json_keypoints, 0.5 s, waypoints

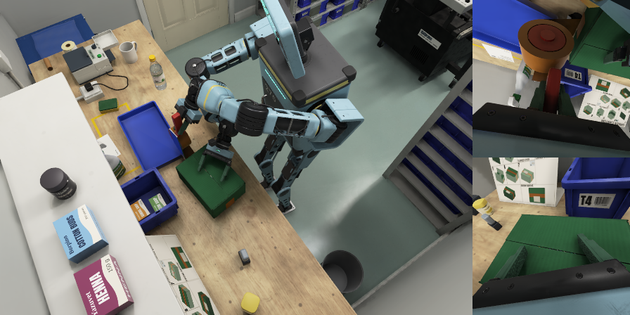R 456 123 119, 67 53 -53, 62 -78 0, 100. L 512 -63 243, 64 17 -75, -26 96 -1, 22. Base. Camera 599 754 1398, -19 -45 -87, -91 42 -2
{"right": {"points": [375.6, 59.8, 182.0, 418.5, 169.9, 118.7, 492.6, 76.1, 118.7]}, "left": {"points": [435.4, -83.2, 332.3, 506.8, -42.6, 242.3, 517.9, -83.0, 242.7]}, "base": [0.0, 0.0, 0.000]}

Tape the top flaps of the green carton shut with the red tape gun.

{"right": {"points": [377.4, 59.5, 171.3, 418.7, 168.0, 104.1, 492.6, 74.0, 104.3]}, "left": {"points": [429.3, -56.0, 328.2, 503.1, -26.1, 237.9, 508.4, -45.5, 238.1]}, "base": [-0.1, -0.1, 0.000]}
